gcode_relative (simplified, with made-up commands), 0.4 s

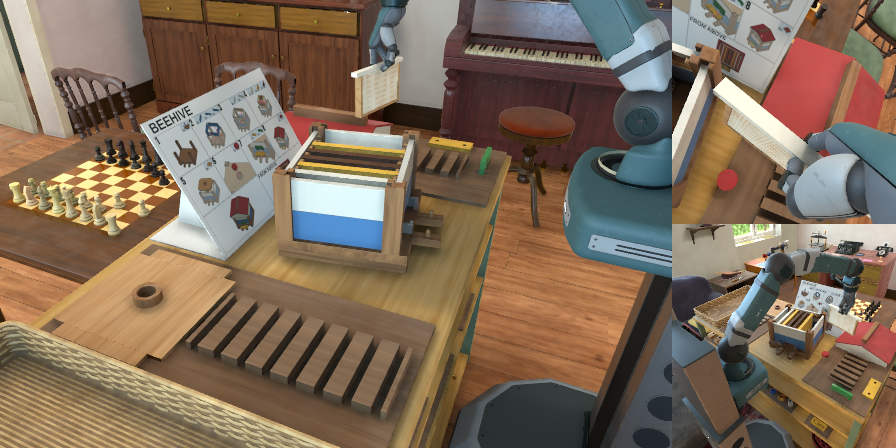R 560 -180 286, -58 17 -80, 77 -22 -60, 0, tips 24 76 97, 23 121 117, 5 40 64. Base. Camera 192 964 611, 35 -77 -53, -91 -42 0

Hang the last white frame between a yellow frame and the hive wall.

G91 G1 X-0.3 Y-0.6 Z4.5 A0.0 B0.0 C16.4 S0.0
